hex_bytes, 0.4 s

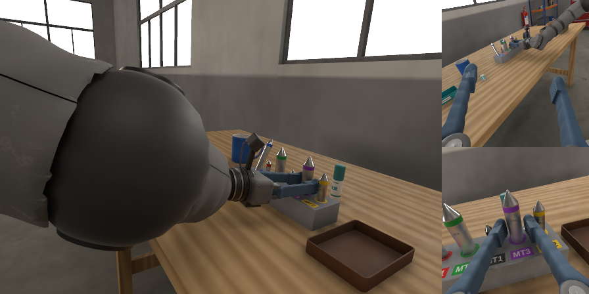R 197 213 546, 92 10 39, 39 0 -92, 29. L -446 84 725, 95 13 -30, -33 37 -87, 124. Camera 286, 1 25 97, 100 -5 0

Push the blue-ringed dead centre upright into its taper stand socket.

87F70C5B781B72E7F4C38800800800800800800000
